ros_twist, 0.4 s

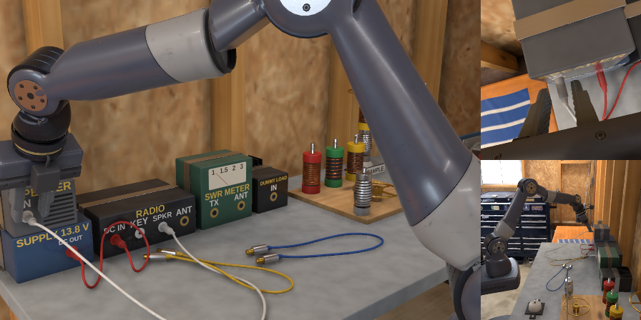R 679 106 983, 45 -16 -88, -34 -94 -1, 27. Camera 42 581 1256, 49 -83 -26, -86 -51 0

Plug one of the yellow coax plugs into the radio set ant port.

twist: {linear: {x: -0.087, y: -0.027, z: 0.077}, angular: {x: 0.00, y: 0.00, z: 0.27}}
gripper: {position: 0.024}
